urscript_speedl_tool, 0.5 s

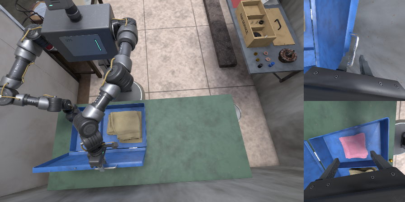R -606 1142 276, 1 98 -20, -6 20 98, 94. L -270 828 -49, 2 82 -57, 4 -57 -82, 30. Base. Camera 1333, -3 94 34, 100 3 0

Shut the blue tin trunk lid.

speedl(in_tool([0.000, 0.000, 0.000, 0.00, 0.00, 0.00]), a=5) # right
rq_move(36) # right
speedl(in_tool([0.000, 0.000, 0.026, 0.00, 0.00, 0.00]), a=5) # left
rq_move(185) # left
set_base([0.000, 0.000, 0.000])
